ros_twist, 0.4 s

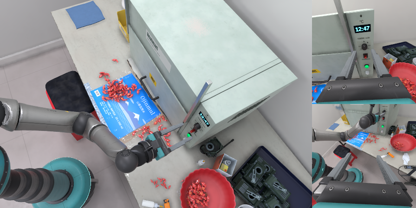R 402 -86 1162, -1 80 -60, 93 -21 -29, 80. L 590 343 1049, 68 69 -26, 71 -70 -1, 45. Camera 507 121 1699, -6 41 -91, 96 28 6

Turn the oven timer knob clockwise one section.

right_twist: {linear: {x: 0.000, y: 0.000, z: 0.000}, angular: {x: 0.00, y: 0.00, z: 0.00}}
right_gripper: {position: 0.080}
left_twist: {linear: {x: 0.021, y: 0.022, z: -0.006}, angular: {x: -0.01, y: -0.02, z: 0.00}}
left_gripper: {position: 0.045}
